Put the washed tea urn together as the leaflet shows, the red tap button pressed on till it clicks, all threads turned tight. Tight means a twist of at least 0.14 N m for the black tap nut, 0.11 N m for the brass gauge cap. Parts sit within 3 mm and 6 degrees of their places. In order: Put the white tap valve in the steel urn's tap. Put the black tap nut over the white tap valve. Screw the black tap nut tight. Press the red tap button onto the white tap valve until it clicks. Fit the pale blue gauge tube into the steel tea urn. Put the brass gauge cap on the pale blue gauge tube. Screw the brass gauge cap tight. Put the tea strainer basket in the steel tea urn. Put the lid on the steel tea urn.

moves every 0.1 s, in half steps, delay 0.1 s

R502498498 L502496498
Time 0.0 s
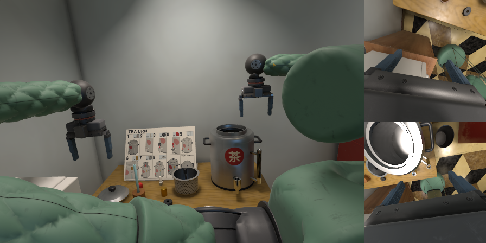C514 R579556468500600500600500493110e692518415 L420567409500600500600500493110e394510285

R502494498 L502494498
R502490498e493496505 L502490498e496494513
R504482497e495488505 L502482498e496484513
R504474497e495480507 L503472495e494476513
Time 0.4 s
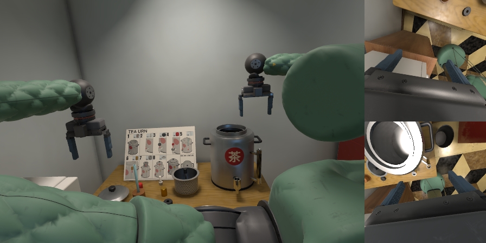C514 R578555468500600500600500493110e692517415 L419566409500600500600500493110e394509285

R502466498e493472507 L503464495e494470513
R502458498e493464507 L502458498e494464513
R502452498e493460505 L502452498e496458515
R502444498e493456505 L502444498e496456513
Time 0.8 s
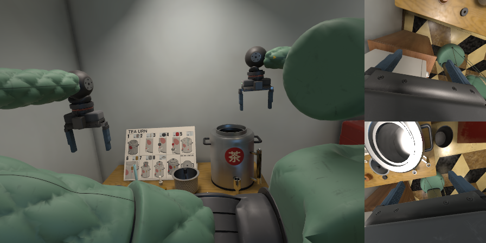C514 R579548468500600500600500493110e692511415 L420558409500600500600500493110e394503285

R501442496e491456505 L502442498e496456513
R501450496e493460505 L502448498e496458513
R504458497e493464507 L502456498e496462513
R504458499e493464507 L502458498e494462513
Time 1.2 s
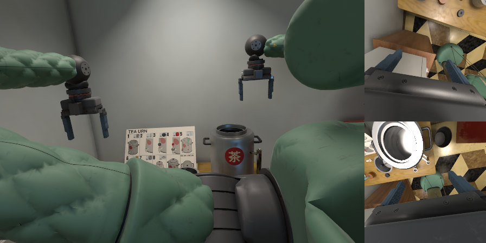C514 R578537468500600500600500493110e692501415 L419548409500600500600500493110e395493285

R502456498e493462507 L504456497e494460513
R501454496e493460507 L504454497e496458513
R501456496e493462507 L501456496e496458513
R504454497e493462507 L501454496e496458513
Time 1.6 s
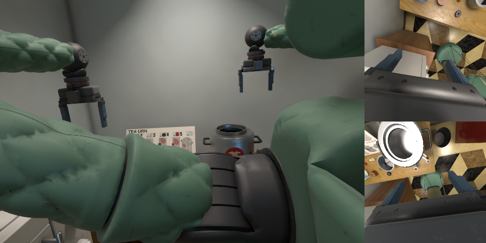C514 R578528468500600500600500493110e692492415 L420539409500600500600500493110e395484285

R504456497e493462507 L502456498e494460515
R502454498e493460507 L502454498e494460515
R502456498e491460507 L502454498e494458515
R502454498e491462507 L504454497e496458515
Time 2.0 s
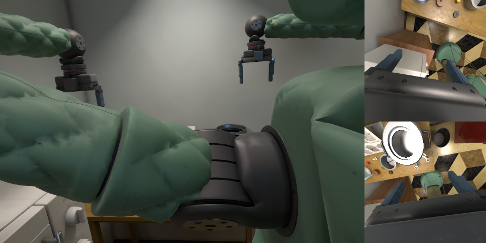C514 R578519468500600500600500493110e692483415 L419529409500600500600500493110e395475285

R504454497e493462507 L504454497e496460515
R504456497e493462507 L504454497e494460515
R501456496e491462507 L501454496e494460515
R501456496e491462507 L501456496e494460515
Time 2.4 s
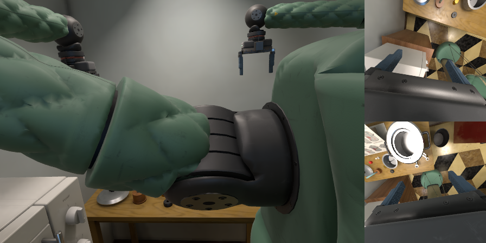C514 R579510468500600500600500493110e692474415 L420520409500600500600500493110e395466285

R502454498e491462507 L502456498e494460515
R504456497e493462507 L502456498e494460515
R504456497e493462507 L502454498e494460515
R504456497e491462507 L504454497e494460515
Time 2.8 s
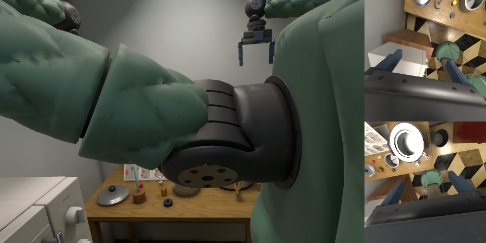C514 R579501468500600500600500493110e692465415 L419512409500600500600500493110e395457285

R502454498e491460507 L504454497e494458515
R501454496e491460507 L503454495e494458515
R501454496e491460507 L501454496e494458515
R501452496e491460507 L502452498e494458515
